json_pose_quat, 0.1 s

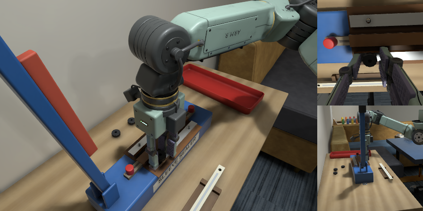R 610 226 93, 0 0 -100, 14 -99 0, 33. Base. Camera 394 417 461, 58 -51 -63, -67 -74 -2
{"arm": {"position": [0.610, 0.226, 0.093], "rotation": [0.002, -0.998, -0.068, 0.000], "gripper": 0.033}, "base": [0.000, 0.000, 0.000]}

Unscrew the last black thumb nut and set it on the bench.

{"arm": {"rotation": [0.002, -0.984, 0.179, 0.000]}}
